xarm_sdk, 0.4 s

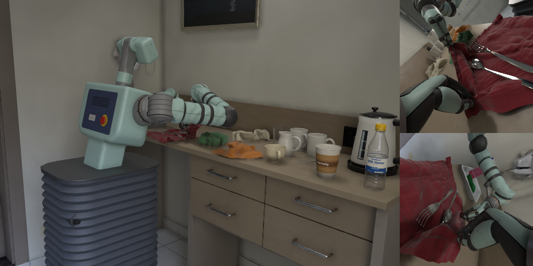R 550 42 928, 37 3 -93, 8 99 6, 0, tips 14 35 104, 18 42 105, 4 36 104. L 602 198 856, 2 0 -100, -8 100 0, 0, tips 14 -41 103, 18 -54 104, 4 -49 105. Base. Camera -797 -1386 1259, 68 70 -20, 72 -70 2
right.set_servo_cartesian([550.3, 41.6, 928.0, 176.0, 21.6, 173.8])
right.set_gripper_position(0)
right.move_thumb(14.3, 35.2, 103.7)
right.move_index(18.3, 41.8, 105.4)
right.move_middle(3.8, 35.8, 104.1)
left.set_servo_cartesian([602.3, 197.8, 856.1, -180.0, 1.4, -175.5])
left.set_gripper_position(0)
left.move_thumb(13.6, -41.2, 103.1)
left.move_index(18.0, -53.7, 103.8)
left.move_middle(3.7, -48.9, 105.0)
base.move(0.0, 0.0, 0.0)

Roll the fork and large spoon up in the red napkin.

right.set_servo_cartesian([549.5, 41.5, 928.5, 176.1, 21.7, 173.8])
right.move_thumb(15.9, 59.1, 90.9)
right.move_index(16.0, 23.2, 95.8)
right.move_middle(4.4, 29.1, 99.6)
left.set_servo_cartesian([593.1, 198.9, 882.6, -179.5, 6.7, -175.0])
left.set_gripper_position(2)
left.move_thumb(14.2, -50.0, 99.4)
left.move_index(17.9, -51.4, 103.2)
left.move_middle(3.2, -42.5, 102.8)
base.move(-0.1, 0.0, 0.0)
